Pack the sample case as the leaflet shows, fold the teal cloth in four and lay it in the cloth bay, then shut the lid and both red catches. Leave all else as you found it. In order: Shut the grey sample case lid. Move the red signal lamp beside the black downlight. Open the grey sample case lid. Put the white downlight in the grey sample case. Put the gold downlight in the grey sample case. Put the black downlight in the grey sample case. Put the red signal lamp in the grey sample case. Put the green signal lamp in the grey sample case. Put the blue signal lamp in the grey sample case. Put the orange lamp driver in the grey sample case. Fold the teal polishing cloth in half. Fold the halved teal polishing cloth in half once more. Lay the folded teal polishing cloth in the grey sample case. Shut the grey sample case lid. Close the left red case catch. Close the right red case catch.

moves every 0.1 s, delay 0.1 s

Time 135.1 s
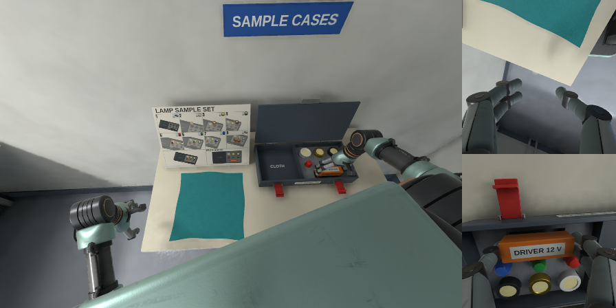C557 R613686348491600500401491495105t500436646i512559647m488559647e621592277 L414671289495599514534515407053t500536646i512465646m488465646e443630207 E480557

R499508499
R499508498
R499509498
R499508499
R500509498i500488501m500488501
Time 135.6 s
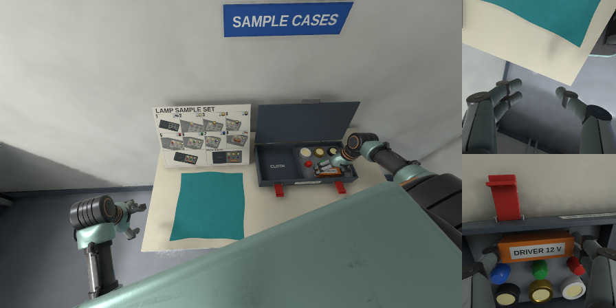C557 R614690349492600500400492495105t500436645i512558647m488558647e619596277 L415671290495599514534515407053t500536646i512465646m488465646e443630208 E480557

hold
hold
hold
Ri500486501m500486501
hold
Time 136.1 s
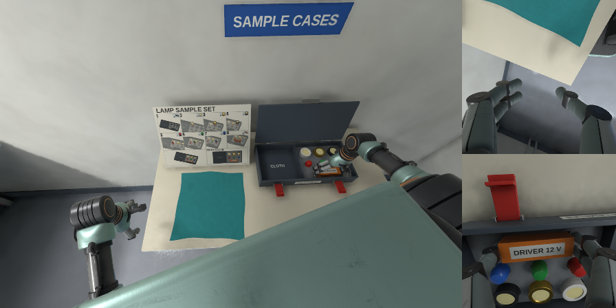C557 R614691349495600501400495494105t500436645i512558647m488558647e618598277 L415671290495599514534515407053t500536646i512465646m488465646e443630208 E480557

hold
R501502496499500506500
R501497495
R502493495499501506500
R501490496499501505500
R500491496
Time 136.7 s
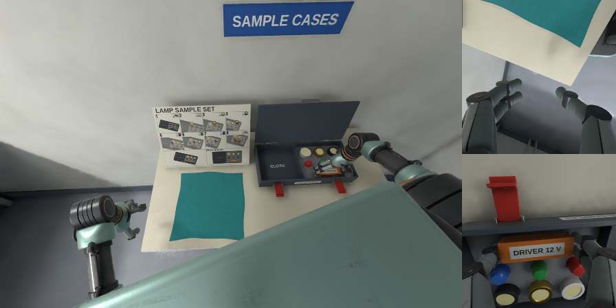C557 R613689348490600500401490494105t500436645i512558647m488558647e619595276 L414671289495599514534515407053t500536646i512465646m488465646e442630207 E480557

hold
hold
R500498497499501501500
hold
hold
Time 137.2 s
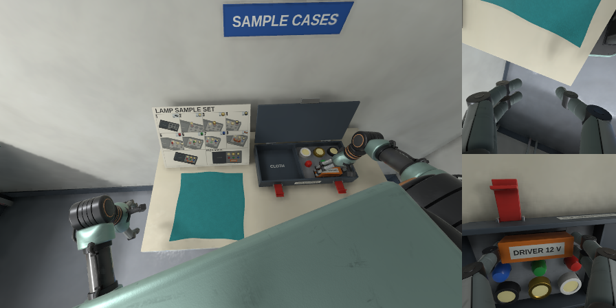C557 R613688348487599500401487494105t500436645i512558647m488558647e620593277 L414671289494599514534515407053t500536646i512465646m488465646e442630207 E480557

R499497498497501497500
R498496498495501494500
R497496499496501493500
R497497500499500494500
R498500499500500496500
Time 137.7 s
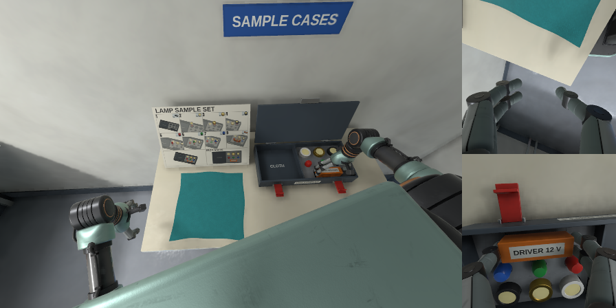C557 R613687348494600495400493495105t500436645i512558647m488558647e618596278 L414671289494599514534515407053t500536646i512465646m488465646e442630207 E480557

R499502499
R499502499
R500502499
hold
hold
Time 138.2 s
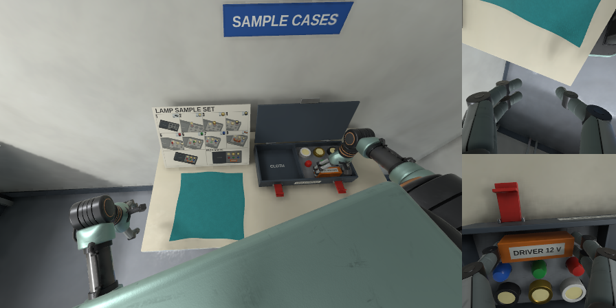C557 R613688348497600495400496495105t500436645i512558647m488558647e617597278 L414671289495599514534515407053t500536646i512465646m488465646e443630207 E480557

hold
R499498498
R499496499501500499500
R500496500504500499500
R500495500506500500500
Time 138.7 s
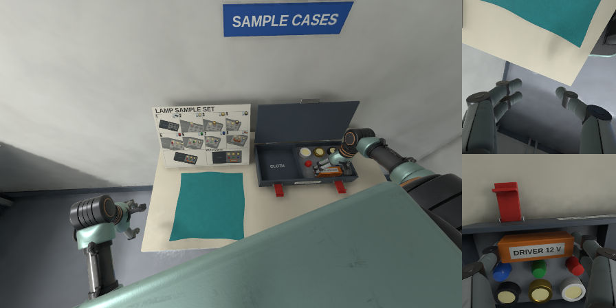C557 R613688348497600496400497495105t500436645i512558647m488558647e617597278 L414671289495599514534515407053t500536646i512465646m488465646e443630207 E480557

hold
hold
hold
hold
hold
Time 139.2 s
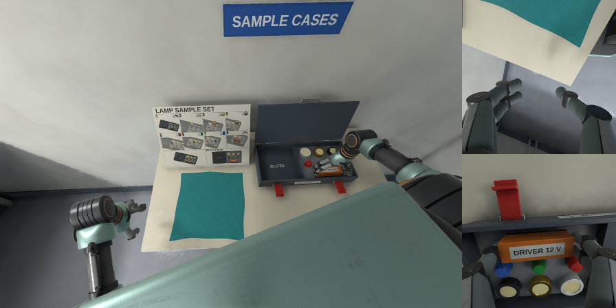C557 R613687348497600500400497495105t500436645i512558647m488558647e620594276 L414671289494599514534515407053t500536646i512465646m488465646e443630207 E480557

R499499500501499500500
R499499500502498500500
R499500499
R500501499
R500502499
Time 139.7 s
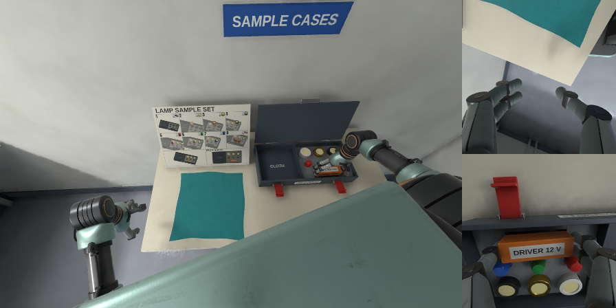C557 R613687349496600501400497493105t500436645i512558647m488558647e620594276 L414671289495599514534515407053t500536646i512465646m488465646e443630207 E480557

R499502499
R498501498
R498501498
R499501498
R500501499
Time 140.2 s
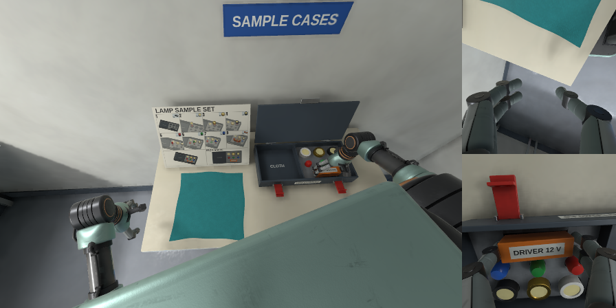C557 R612689348496600501400497493105t500436645i512558647m488558647e619596276 L414671289495599514534515407053t500536646i512465646m488465646e443630207 E480557

hold
hold
hold
R499499499500500499500
R499500498500500498500
R499501498500500497500
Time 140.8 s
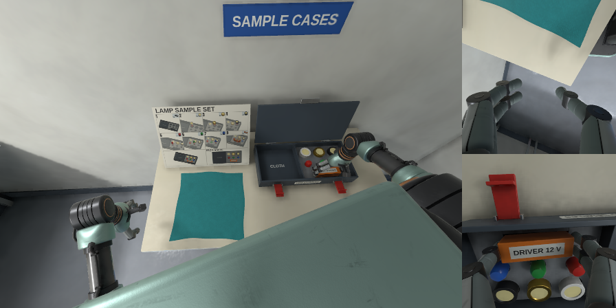C557 R612690349497600501400497493105t500436645i512558647m488558647e618597276 L414671289495599514534515407053t500536646i512465646m488465646e443630207 E480557

R499501499501500497500
hold
R499499499
hold
hold
Rt500513502i500490501m500490501
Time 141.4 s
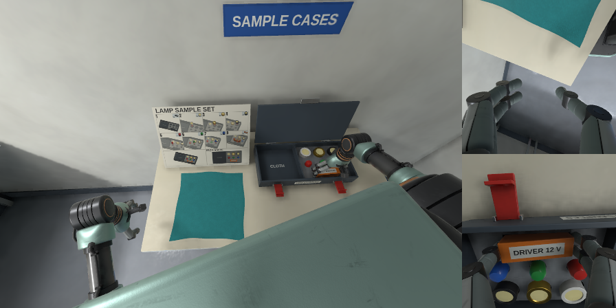C557 R612691349500600502400501493106t500435645i512558647m488558647e617598276 L414671289495599514534515407053t500536646i512465646m488465646e443630207 E480557

Rt500504501i500497501m500497501
Rt500499500i500501500m500501500
Rt500498500i500502500m500502500
Rt500497500i500503500m500503500
Rt500496500i500504500m500504500
Rt500494500i500509500m500509500
Rt500497500
hold
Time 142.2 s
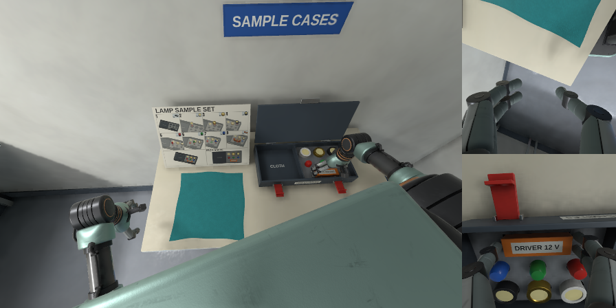C557 R612691349500600502400501493117t500430645i512564647m488564647e617598276 L414671289494599514534515407053t500536646i512465646m488465646e443630207 E480557

Rt500502500
hold
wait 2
R500489499
R500478499
R500471498
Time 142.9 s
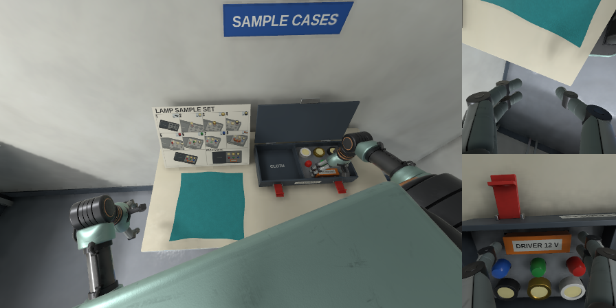C557 R612688349501600502400501493122t500430645i512569647m488569647e618597276 L414671289495599514534515407053t500536646i512465646m488465646e443630207 E480557

R499471498
R499481498
R499492499
hold
hold
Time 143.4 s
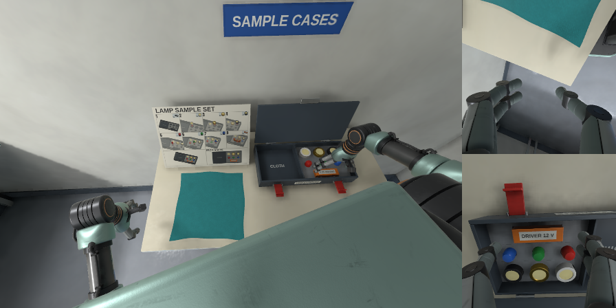C557 R612679349501600502400501493122t500430645i512569647m488569647e625585277 L414671289495599514534515407053t500536646i512465646m488465646e443630207 E480557

B499501499
B494505492
B486514480
B476525466
B467535453
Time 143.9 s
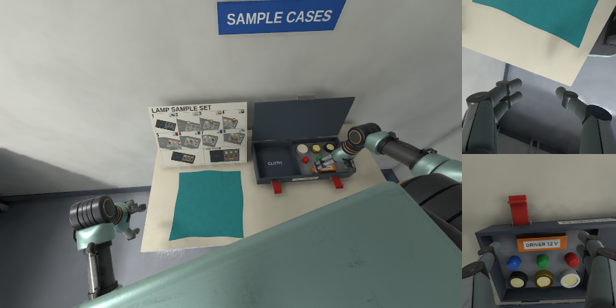C558 R612679347500600501400500493122t500430645i512569647m488569647e624584278 L414671288494599514534515407053t500536646i512465646m488465646e443630205 E480557

B462540445
B460544441
B459545439
B461543442
B467536450
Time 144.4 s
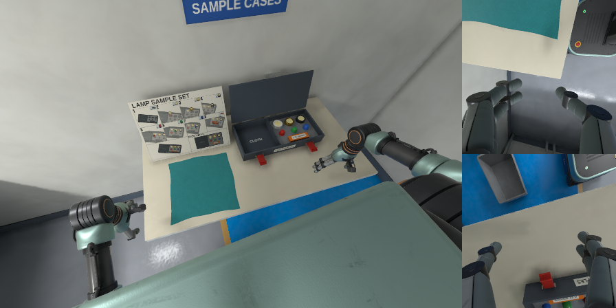C557 R612678349500600502400501493122t500430645i512569647m488569647e625584283 L414671290494599514534516407053t500536646i512465646m488465646e443630210 E480557

B473529459
B483517474
B492507489
hold
hold
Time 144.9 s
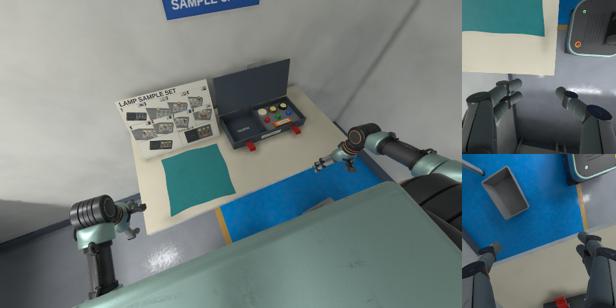C557 R613678350501600503400501493122t500430645i512569647m488569647e626585279 L415671290495599515534516407053t500536646i512465646m488465646e443630210 E480557

R500501501499500500500
hold
hold
hold
hold
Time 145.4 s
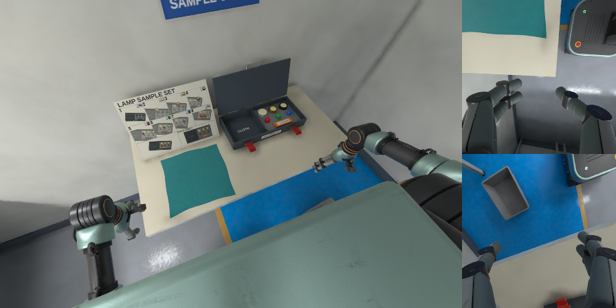C557 R612679348501600502400501493122t500430645i512569647m488569647e625585277 L414671289495599514534515407053t500536646i512465646m488465646e443630207 E480557

hold
hold
R480500501499506501500t500504500i500497500m500497500 L504504515500500497500
R460500502498512502500t500512500i500488500m500489500 L509508530500500495500
R448500504498515502500t500512500m500489500 L512511541499501493500
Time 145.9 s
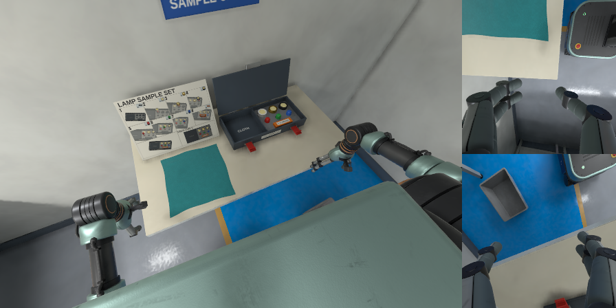C557 R607679349499600500400499499118t500432645i512568647m488567647e623587278 L416672294497599514535514407053t500536646i512465646m488465646e443630210 E480557

R448501505498515501500t500509500i500489500m500489500 L512512543499501493500
R447501504498516502500t500505500i500489500m500489500 L513512544499501492500
R447501504498516502500t500504500i500489500m500489500 L514511544500500492500
R447501503497516502500t500505500i500489500m500489500 L514511543500500492500
R447501503497515502500t500507500i500489500m500489500 L513511543500500493500
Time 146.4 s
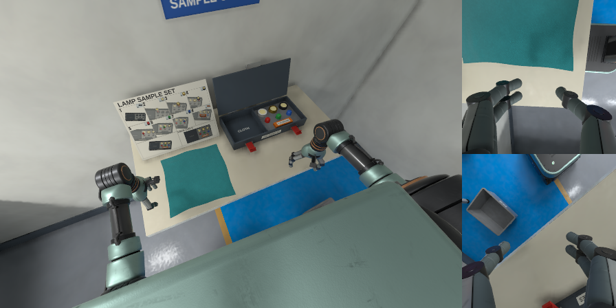C557 R579680351496600497404497528088t500445646i512549647m488550647e608608277 L423679317511599512535508407053t500536646i512465646m488465646e444629233 E480557

R448501504498515502500t500508500i500488500m500489500 L512511542500501493500
R449501504498515502500t500508500i500490500m500490500 L511510538500501493500
R447501503498516502500t500509500i500495500m500495500 L507506524
R447501503498516502500t500509500i500497500m500496500 L503502509
R448500503498516503500t500509500
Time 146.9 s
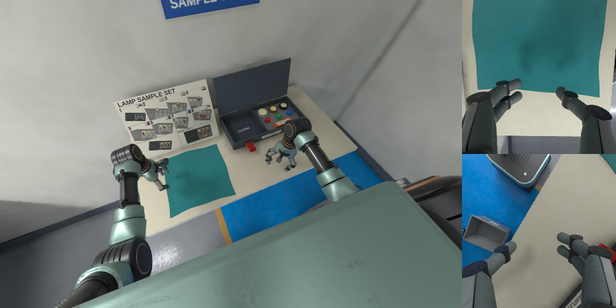C558 R551681353491599494416495554064t500456646i512537647m488537647e584622280 L429684335521597511535503406053t500536646i512465646m488465646e441622252 E480557

R448500503498516503500t500502500i500495499m500495499
R449501503498515502500t500512498i500487498m500487498
R449501504498515502500t500505499i500497499m500497499 L500499499500500499500
R449501504498515502500t500501500i500503500m500503500
R449501504498516502500i500507501
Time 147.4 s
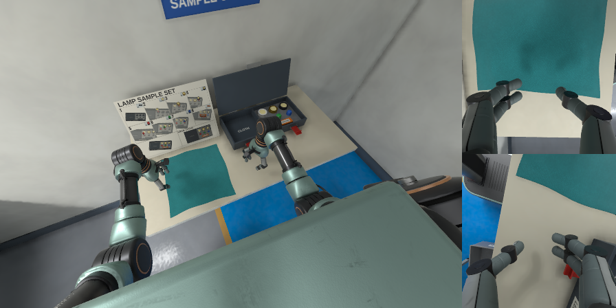C557 R523682356485599493436495576044t500468645i512529646m488529646e560626284 L429684336521597511535503406053t500536646i512465646m488465646e441622253 E480557

R449501504498516502500t500497501
R448501504498516503500
R450501503498515503500
R453501503498514502500
R470500502499509501500
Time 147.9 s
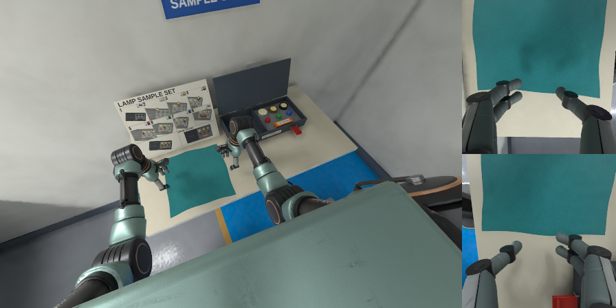C557 R496684358479598494461497592054t500464646i512535647m488535646e540623287 L430684336522597511535503406053t500536646i512465646m488465646e441622253 E480557

R489499500
hold
hold
hold
hold
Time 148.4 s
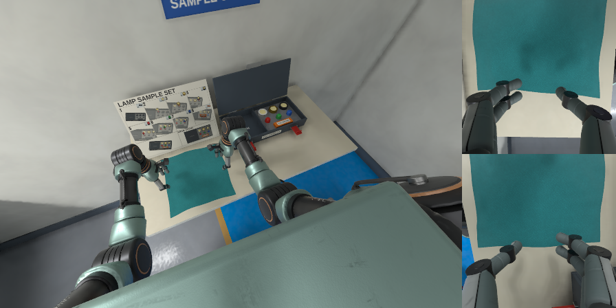C557 R490684359478597495465497594054t500464646i512535647m488535646e534621289 L430684336522597511535503406053t500536646i512465646m488465646e441622253 E480557

hold
hold
hold
R501500499
hold
R501499499
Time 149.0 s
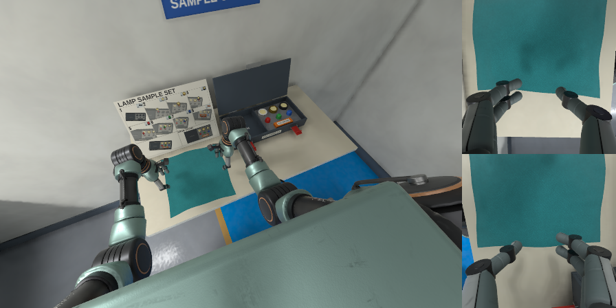C557 R490684359478597495465497594054t500464646i512535647m488535646e534621289 L430684336522597511535503406053t500536646i512465646m488465646e441622253 E480557

hold
hold
R500512499501501496500 L501512500499500504500
R499525500503501492500 L502525502498500508500
R498528500503501493500 L502528502498501507500
R499522500502500496500 L501522501499501505500
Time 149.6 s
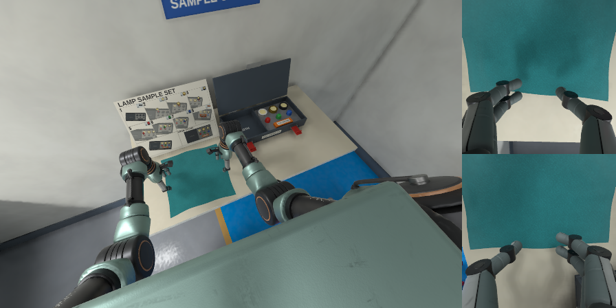C557 R490691359485599497466498594054t500464646i512535647m488535646e532620289 L430691336515598509534503406053t500536646i512465646m488465646e442621255 E480557

R500516499501500497500 L501517499499500503500
R500511498501500498500 L501511499
R500505499 L500505499500500501500
R500502499 L500502499
L501502499
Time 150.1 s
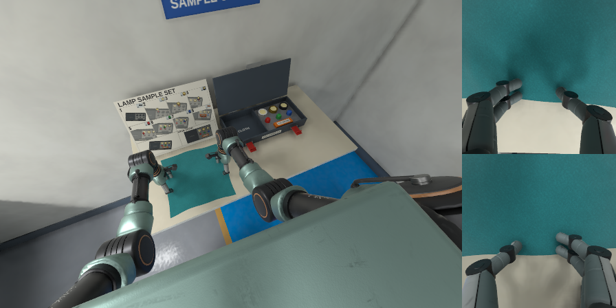C557 R490698360489599499466497594054t500464646i512535647m488535646e531619291 L430698337511599508534503406054t500536646i512465646m488465646e442619257 E480557

Rm500500501
Lt500501500
R500501499
Rt500504500i500496500m500496500 Lt500496500i500504500m500504500
Rt500505500i500495500m500495500 Lt500495500i500505500m500505500
hold
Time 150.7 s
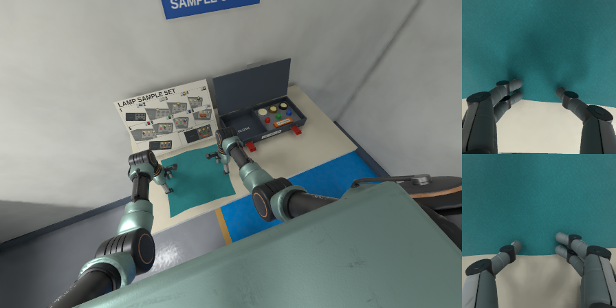C557 R490698360489599499466497594052t500465646i512534647m488534647e530619291 L430698337511599507534503406052t500535645i512466647m488466646e442619258 E480557

Rt500505500i500495500m500495500 L500502498t500495500i500505500m500505500
Rt500505500i500495500m500495500 Lt500495500i500505500m500505500
Rt500505500i500495500m500495500 Li500505500m500505500
Rt500505500i500495500m500495500 Lt500495500i500505500m500505500
Rt500506500i500495500m500495500 Lt500495500i500505500m500505500
